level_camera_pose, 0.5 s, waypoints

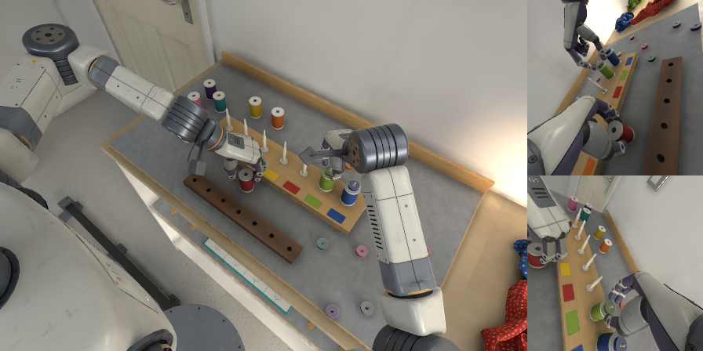R 145 561 406, 1 100 1, -10 -1 99, 26, tips 15 25 125, 24 67 126, 7 66 126, -10 43 56, -22 41 51. L -54 616 422, 0 100 0, -99 0 -11, 30, tips 15 -23 125, 24 -67 126, 6 -68 125, -10 -40 66, -22 -39 60. Camera 672, -1 82 57, 100 2 0
R536640352501600501490499599026t500500500i500500500m500500500r500500500l500500500 L487654355500600500401500489030t500500500i500500500m500500500r500500500l500500500

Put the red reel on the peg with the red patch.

R546633344501600501490499599032t500498500i499504500m500504500r500498508l500498506 L488649355500600501401500488014t501489497i499507499m500504498r500500497l501500497
